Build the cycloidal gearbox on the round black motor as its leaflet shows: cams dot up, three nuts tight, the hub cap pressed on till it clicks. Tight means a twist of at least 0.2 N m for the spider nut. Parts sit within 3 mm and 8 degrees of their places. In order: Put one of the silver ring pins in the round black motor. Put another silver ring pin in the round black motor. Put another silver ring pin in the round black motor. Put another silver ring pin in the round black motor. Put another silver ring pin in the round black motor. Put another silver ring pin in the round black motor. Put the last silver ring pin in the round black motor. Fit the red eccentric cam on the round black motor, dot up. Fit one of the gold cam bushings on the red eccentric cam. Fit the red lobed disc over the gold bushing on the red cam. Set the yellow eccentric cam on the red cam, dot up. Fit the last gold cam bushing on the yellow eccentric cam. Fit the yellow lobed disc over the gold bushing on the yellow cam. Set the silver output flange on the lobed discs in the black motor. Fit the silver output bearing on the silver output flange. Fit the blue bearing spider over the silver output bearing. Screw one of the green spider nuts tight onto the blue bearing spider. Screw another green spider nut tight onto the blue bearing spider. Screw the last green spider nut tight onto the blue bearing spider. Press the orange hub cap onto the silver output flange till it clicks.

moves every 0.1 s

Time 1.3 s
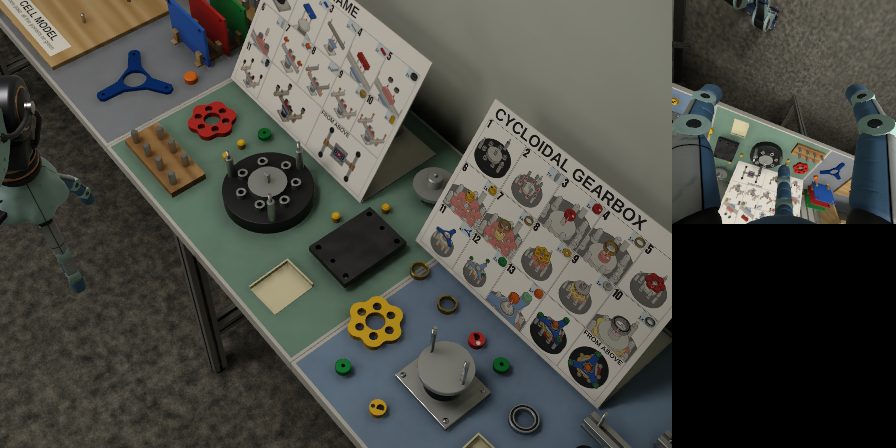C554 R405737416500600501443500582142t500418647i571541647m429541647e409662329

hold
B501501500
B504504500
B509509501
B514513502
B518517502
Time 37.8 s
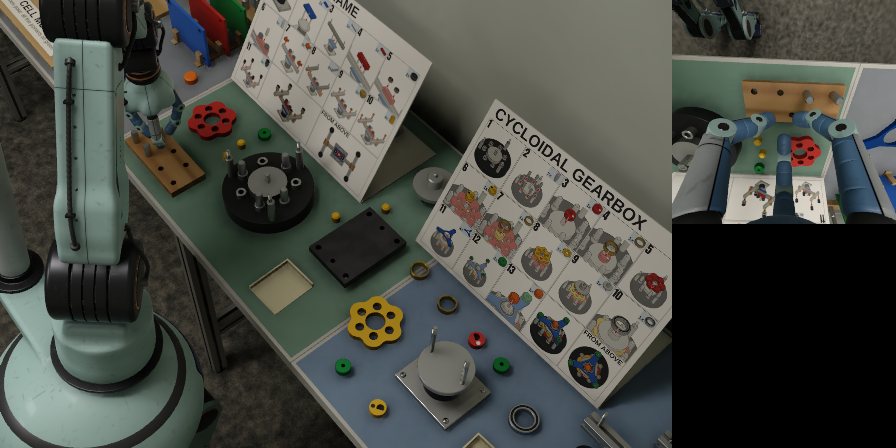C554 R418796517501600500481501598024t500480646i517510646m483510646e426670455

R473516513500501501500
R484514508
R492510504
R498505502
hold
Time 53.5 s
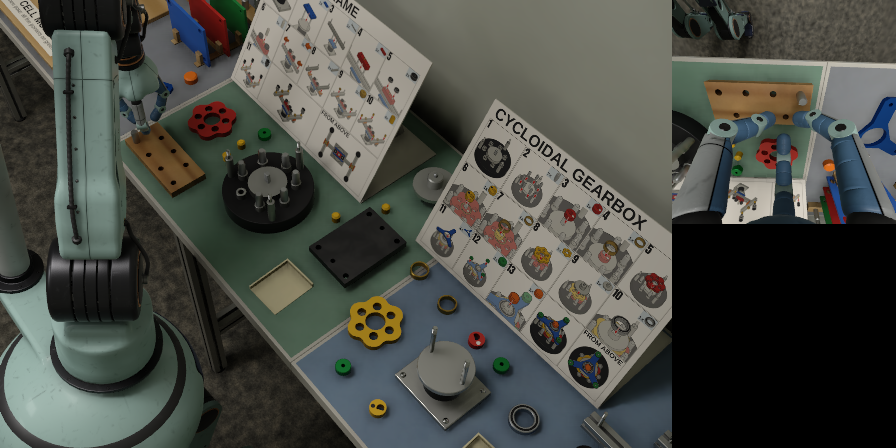C554 R409798527501600500482500598024t500480647i517510647m483510647e422676463

R477512507
R488511504
R495507502
hold
hold
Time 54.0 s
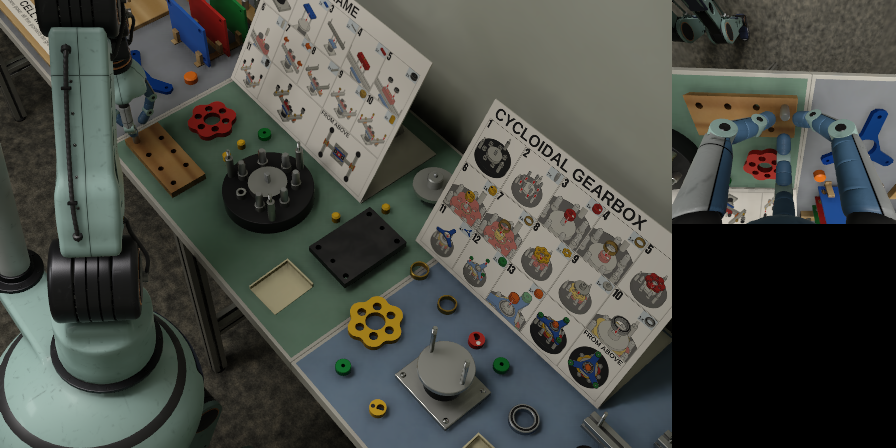C554 R404802529500600500482500598024t500480647i517510647m483510647e419678467

hold
R499507500
R498513501
R498516501
R499513501
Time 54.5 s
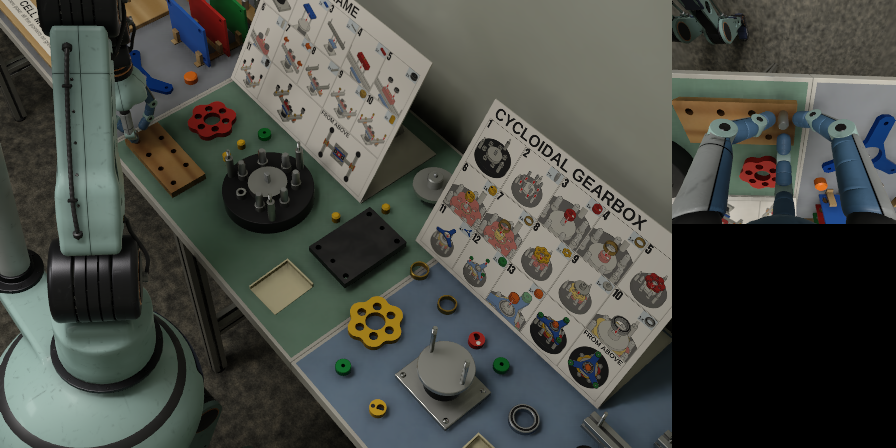C554 R404807529500600500482500598024t500480647i517510647m483510647e419681470

R500509500
hold
hold
hold
Rt500505500i496498500m505498500
hold
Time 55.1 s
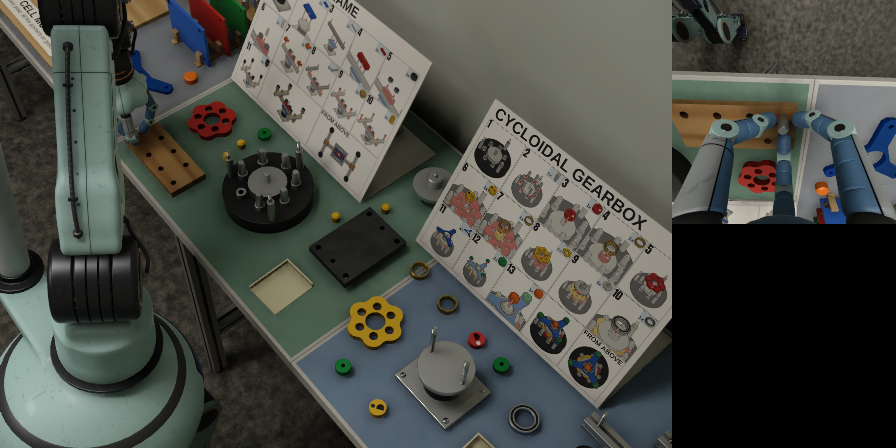C554 R404808529500600500482500598020t500483647i516509647m485509647e418682471

Rt500505500i496497500m505497500
Rt500505500i496497500m505497500
Rt500505500i496497500m505497500
Rt500500499i495498500m501499500
Rt500502499i498499499m503498498
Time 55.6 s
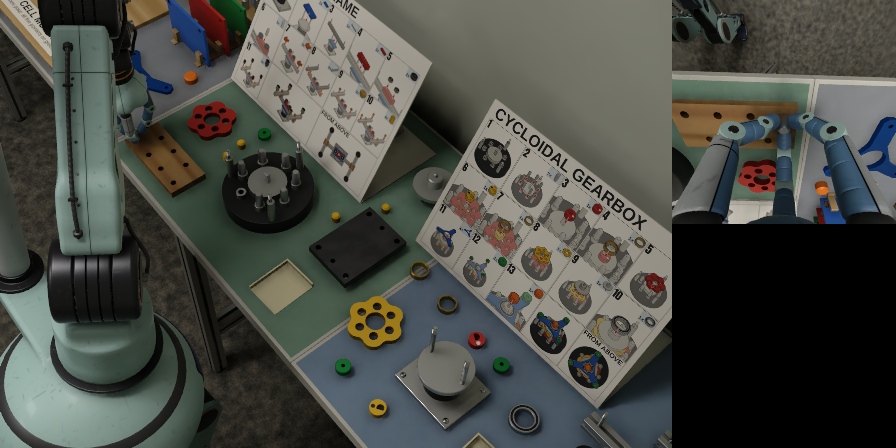C554 R404808529500600500482500598012t500486647i511506647m488507648e419682471

Rt500507497i494497496m509495495
Rt500511495i489494493m513492492
Rt500509496i490495495m512493494
R500495500i491495495m511493494
R500487500
